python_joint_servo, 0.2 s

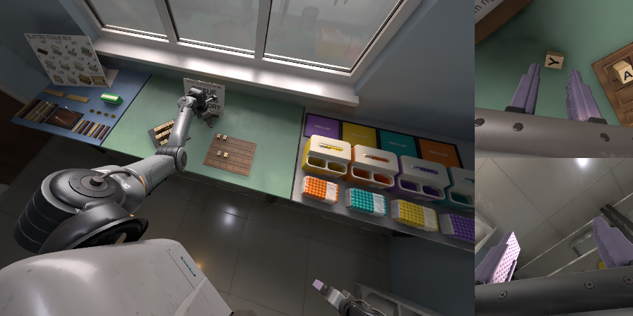R joints 8 71 -40 118 -71 -31 121, 280 -369 887, 0 0 -100, 0 100 0, 94. L joints 26 20 39 55 -27 -84 151, 497 591 863, 9 -2 -100, -22 -98 0, 36. Torso joints 542. Base. Head 45 66. Camera 202 42 1652, 29 29 -91, 71 -71 0
right.servo_j([0.146, 1.236, -0.705, 2.059, -1.232, -0.547, 2.108])
right.gripper.move(0.094)
left.servo_j([0.450, 0.353, 0.682, 0.964, -0.473, -1.468, 2.637])
left.gripper.move(0.036)
torso.move(0.542)
base.move(0.000, 0.000, 0.000)
head.move(0.785, 1.151)

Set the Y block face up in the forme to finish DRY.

right.servo_j([0.145, 1.237, -0.705, 2.059, -1.232, -0.547, 2.108])
left.servo_j([0.478, 0.393, 0.578, 0.888, -0.421, -1.486, 2.653])
head.move(0.784, 1.152)
